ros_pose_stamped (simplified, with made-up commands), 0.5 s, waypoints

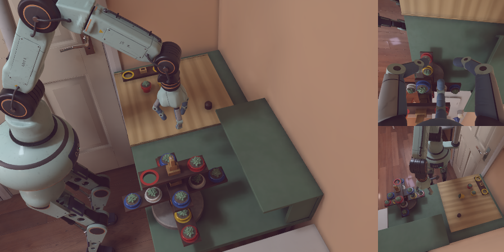R 476 -94 236, 1 0 -100, 96 -28 1, 56, tips 0 -36 146, 31 18 146, -31 18 146. Base. Camera 473 -900 1130, 4 65 -76, 99 -11 -4
pose: {position: {x: 0.4758, y: -0.0944, z: 0.2357}, orientation: {x: 0.799, y: 0.602, z: 0.002, w: 0.002}}
gripper: {position: 0.0559}
thumb: {thumb_x: 0.0000, thumb_y: -0.0358, thumb_z: 0.1460}
index: {index_x: 0.0315, index_y: 0.0181, index_z: 0.1462}
middle: {middle_x: -0.0309, middle_y: 0.0177, middle_z: 0.1463}
base: {forward: 0.0000, left: 0.0000, turn_left: 0.000}

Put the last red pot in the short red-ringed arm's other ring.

pose: {position: {x: 0.4296, y: 0.0792, z: 0.1617}, orientation: {x: 0.790, y: 0.613, z: 0.003, w: -0.001}}
gripper: {position: 0.0560}
thumb: {thumb_x: 0.0000, thumb_y: -0.0359, thumb_z: 0.1460}
index: {index_x: 0.0312, index_y: 0.0180, index_z: 0.1461}
middle: {middle_x: -0.0310, middle_y: 0.0177, middle_z: 0.1463}
